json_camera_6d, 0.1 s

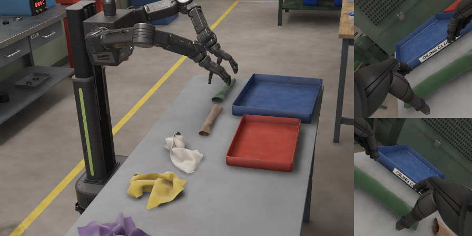R 202 -171 2358, 16 85 51, 94 3 -33, 81, tips 15 -9 104, 18 88 104, 4 90 105, -11 90 102, -24 88 86. L 246 -233 2482, 8 95 29, -95 -2 32, 81, tips 13 11 103, 17 -88 104, 3 -90 105, -10 -89 102, -24 -88 86. Base. Camera 1757, -5 -90 -43
{"right": {"position": [0.202, -0.171, 2.358], "rotation": [0.295, -0.530, 0.795, 0.942, 0.025, -0.333], "gripper": 0.081, "thumb": [0.015, -0.009, 0.104], "index": [0.018, 0.088, 0.104], "middle": [0.004, 0.090, 0.105], "ring": [-0.011, 0.090, 0.102], "little": [-0.024, 0.088, 0.086]}, "left": {"position": [0.246, -0.233, 2.482], "rotation": [-0.313, 0.306, -0.899, -0.946, -0.017, 0.323], "gripper": 0.081, "thumb": [0.013, 0.011, 0.103], "index": [0.017, -0.088, 0.104], "middle": [0.003, -0.090, 0.105], "ring": [-0.010, -0.089, 0.102], "little": [-0.024, -0.088, 0.086]}, "base": [0.000, 0.000, 0.000]}

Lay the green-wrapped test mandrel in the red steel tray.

{"right": {"position": [0.204, -0.169, 2.358], "rotation": [0.297, -0.530, 0.794, 0.944, 0.037, -0.328], "gripper": 0.081, "thumb": [0.013, -0.006, 0.105], "index": [0.018, 0.085, 0.105], "middle": [0.004, 0.089, 0.105], "ring": [-0.011, 0.088, 0.103], "little": [-0.024, 0.087, 0.087]}, "left": {"position": [0.248, -0.230, 2.482], "rotation": [-0.311, 0.307, -0.900, -0.948, -0.029, 0.318], "gripper": 0.081, "thumb": [0.013, 0.010, 0.103], "index": [0.017, -0.085, 0.105], "middle": [0.003, -0.089, 0.105], "ring": [-0.010, -0.088, 0.102], "little": [-0.024, -0.086, 0.087]}, "base": [0.000, 0.000, 0.000]}
